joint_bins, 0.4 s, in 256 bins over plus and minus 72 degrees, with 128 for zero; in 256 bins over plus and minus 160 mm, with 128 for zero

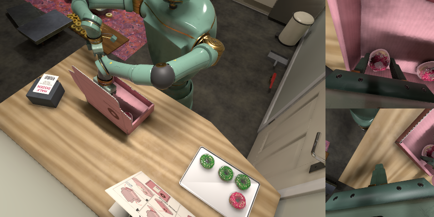R joints 100 45 -76 122 138 -126 149, 440 -172 109, -1 0 -100, 46 89 0, 0. L joints 118 6 -115 89 112 -78 114, 550 -5 25, 24 2 -97, -14 99 -1, 55. Torso joints 213. Base. Camera 766 557 873, -41 -33 -85, -73 68 8

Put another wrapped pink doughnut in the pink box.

128 128 128 128 128 128 128 0 128 127 128 127 129 127 128 172 128 128 128 128
